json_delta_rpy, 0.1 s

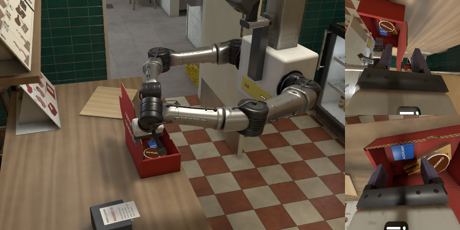R 554 -41 99, -6 1 -100, 8 100 1, 79. L 692 186 230, -6 -50 -86, 99 -12 0, 46. Base. Camera 1130 1274 1022, -38 -77 -51, -90 44 2

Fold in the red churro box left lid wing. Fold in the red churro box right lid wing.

{"right": {"position": {"x": 0.7, "y": -7.3, "z": 10.0}, "rotation": {"roll": 1.5, "pitch": -1.9, "yaw": 5.3}, "grip": 0.49}}
